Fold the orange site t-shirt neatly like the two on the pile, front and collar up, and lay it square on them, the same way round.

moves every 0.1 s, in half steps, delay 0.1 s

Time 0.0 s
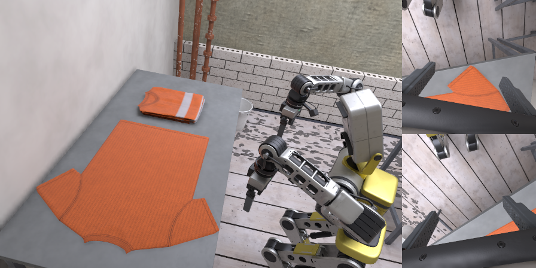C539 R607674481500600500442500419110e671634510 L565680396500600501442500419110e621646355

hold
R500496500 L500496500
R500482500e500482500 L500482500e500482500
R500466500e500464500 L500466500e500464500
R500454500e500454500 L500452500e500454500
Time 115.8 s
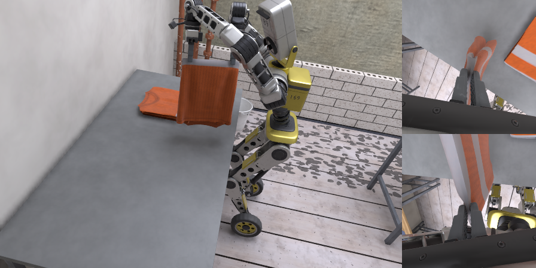C539 R550634541502596471494529595008e560615620 L504634538502596471494530595008e553601506

hold
hold
hold
hold
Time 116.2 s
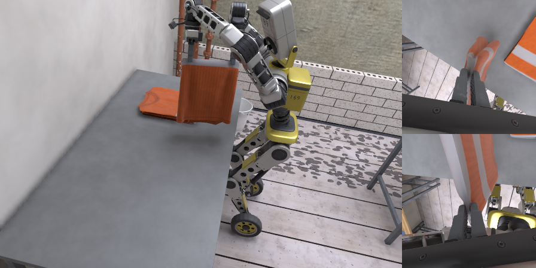C539 R550634541502596471494529595008e560615620 L504634538502596471494530595008e553601506

hold
hold
hold
hold
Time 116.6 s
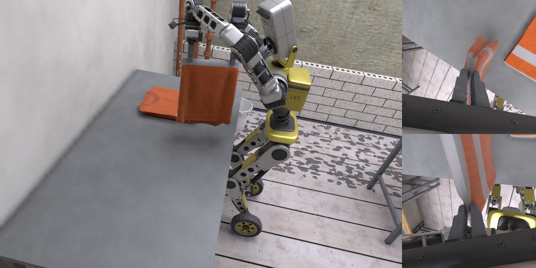C539 R550634541502596471494529595008e560615620 L504634538502596471494530595008e553601506

hold
hold
hold
hold
hold
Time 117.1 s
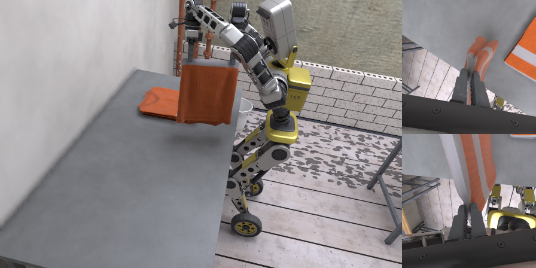C539 R550634541502596471494529595008e560615620 L504634538502596471494530595008e553601506

hold
hold
R496496521506492501500e506490509 L499496509507492500500
R493490542511486502500e513480517 L496490518512484500500
R489486552513482501500e515476521 L494488522513482501500
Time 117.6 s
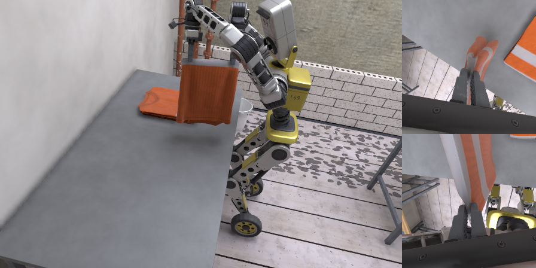C539 R550634542502596472492528596008e561614620 L504634538502596473492528596008e553601506

R489488552513482501500e516476519 L493490524512482503500
R489490549514482504500e517478518 L494490522514482504500
R486490550514482504500e518480516 L494490522514480504500
R485490552514480504500e517480515 L492490521514480504500
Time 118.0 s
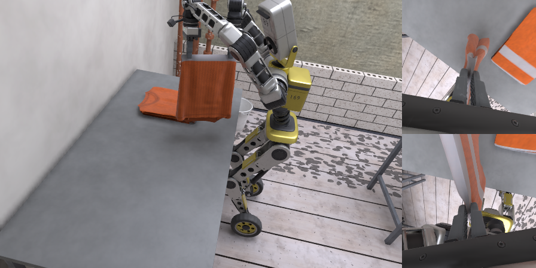C539 R548631553504598482479518596007e564609625 L502631543504598482479518596008e552601509

R482490552514480504500e518480516 L491492523514482504500
R480492551514482504500e519480514 L491492523514482504500
R480494551513482506500e518482516 L492492521513480506500
R479494550515480507500e517484515 L492494521513480506500
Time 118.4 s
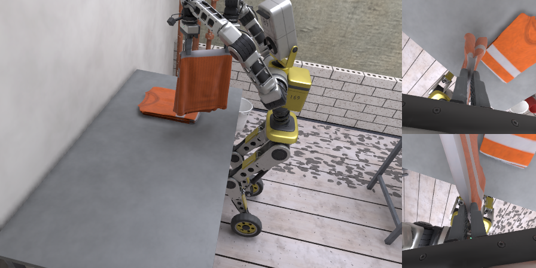C539 R544629564503600493465508593007e568605628 L500629548503600493465507593008e551602510

R478494552515480507500e517484515 L491496523512480507500
R476496551513480506500e518484516 L489496521514480508500
R475500553512480507500e520486517 L489498521514480508500e495506490
R473500552514478508500e522484518 L491498523514478508500
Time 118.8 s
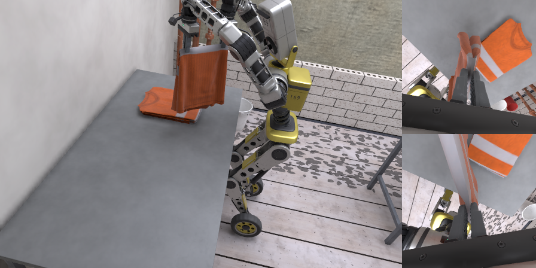C539 R539628575499600503451497587007e572602632 L498629552498600503451497587008e552601510

R470500552513478510500e527480517 L490500524514478508500
R467498555513478510500e523484519 L489498526513478510500
R465498556513476510500e513494524 L489500526511478509500e500502493
R461500556513476510500 L488500528513476510500e495506490
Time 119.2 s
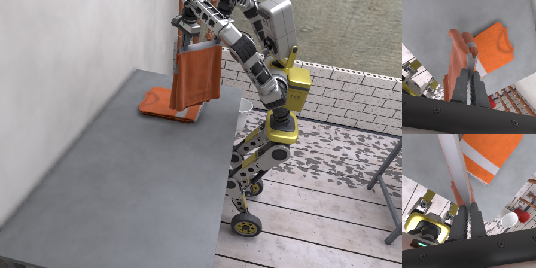C539 R533629587491599511439486578007e577599636 L496628558491599512439485577007e552602508

R459500555512476512500 L486502527512476512500
R459500552512476512500 L486500527512476512500
R459498552510476513500 L488498528512476512500
R458500549510478513500 L486498527509478512500
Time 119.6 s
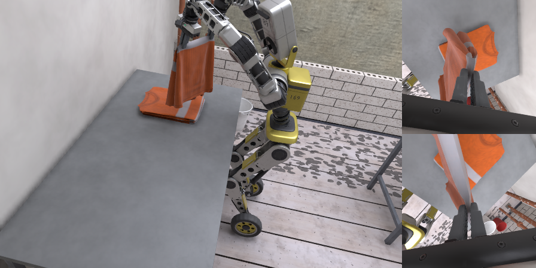C539 R525628597482597516429476566007e577600642 L494629563482597517429475566007e552602506

R457500547509480512500 L484500526508480514500
R457500544509480512500 L483500525509480512500
R454498540508480514500 L482498522509480512500
R456500534508482514500 L480500521508482514500
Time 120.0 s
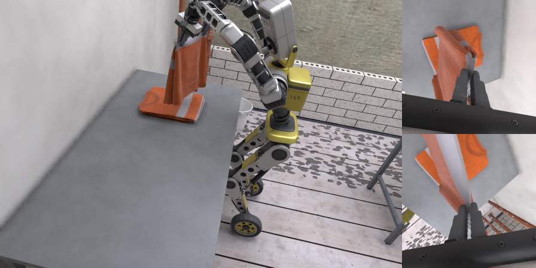C539 R516629607471594519422465552007e577602649 L491629568470593520422464552007e553601507

R458500530508484514500 L480500521508484514500
R458500530506486513500 L480500518506486513500e497500505
R456500529506486513500 L480498518506486513500e496502507
R457500528506486513500 L479500520506486513500
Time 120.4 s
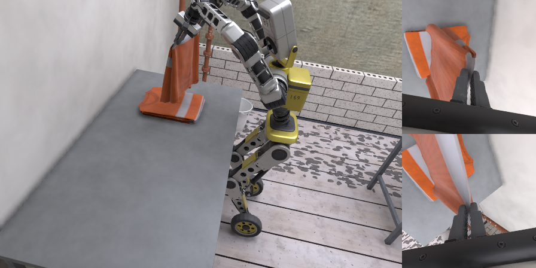C539 R506629616458588520420453538007e576604654 L486629573458588520420453538007e553600509

R457500528506486513500 L476500520505486515500
R455500527505486515500 L475500518505486515500
R455500527505488515500 L475500518505488515500
R456500522505488515500 L473500517503488514500
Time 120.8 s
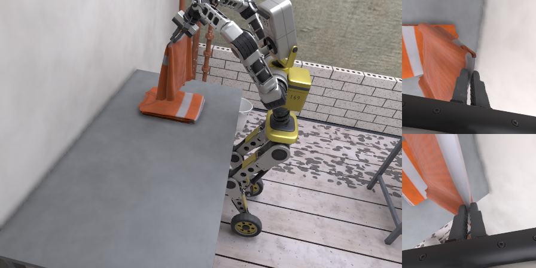C539 R496629622447583518422444527007e576607657 L481629578447583519422444527007e553600512

R457498520503488514500 L473500517504488512500
R454500521503490514500 L472500515503490514500
R455500519503490514500 L470500514503490514500
R456500515503490514500 L468502513503492514500
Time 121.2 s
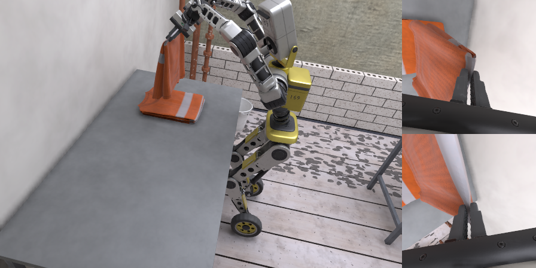C539 R488629626439578516425437520007e574610660 L476629581439578516425437520007e552600516

R458500514503492514500 L471500513503492514500
R473500509 L482500506e491506506
hold
R501498498499500502500
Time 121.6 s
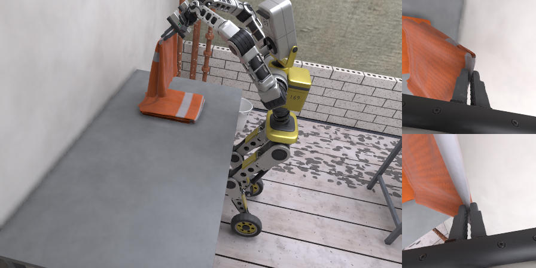C539 R479629630431571514430430514007e572612662 L470629584431571514430430514007e551601519

R501500498
hold
hold
hold
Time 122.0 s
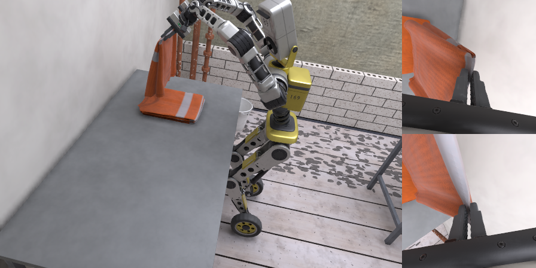C539 R479629629431571514431429514007e572612662 L470629584431571514430430514007e551602519

L500498500
hold
hold
hold
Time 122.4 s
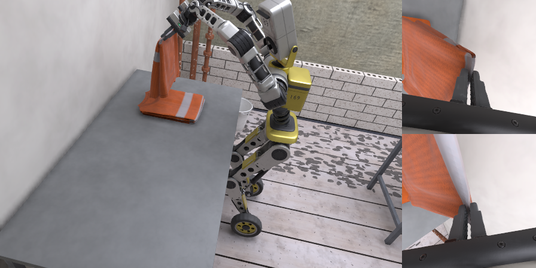C539 R479629629431571514431429514007e572612662 L469629583431571514430430514007e551602519

hold
hold
hold
hold
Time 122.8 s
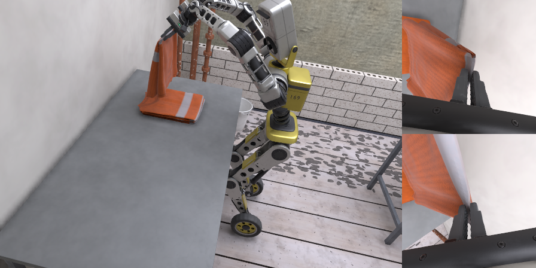C539 R479629629431571514431429514007e572612662 L469629584431571514430430514007e551602519

hold
hold
hold
L500500500
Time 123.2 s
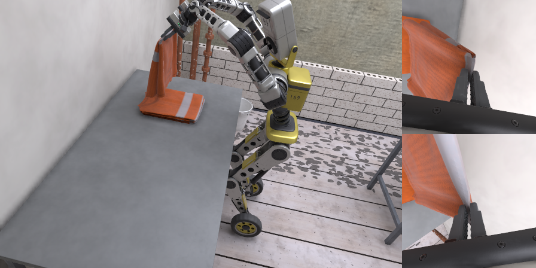C539 R479629629431571514431429514007e572612662 L469629584431571514430430514007e551602519

hold
hold
hold
hold
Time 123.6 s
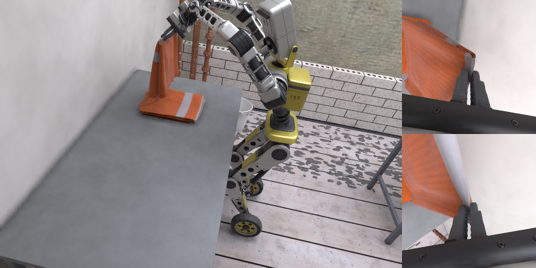C539 R479629629431571514431429514007e572612662 L469629584431571514430430514007e551602519

hold
hold
hold
hold
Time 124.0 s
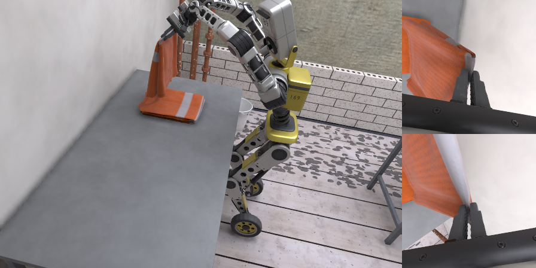C539 R479629629431571514431429514007e572612662 L469629584431571514430430514007e551602519

R482500503502500508500 L483500501502498508500
R464500506503498514500 L466500505502498515500
R456502506504498517500 L458502507503498518500
R456502506503498518500 L459502505504500517500
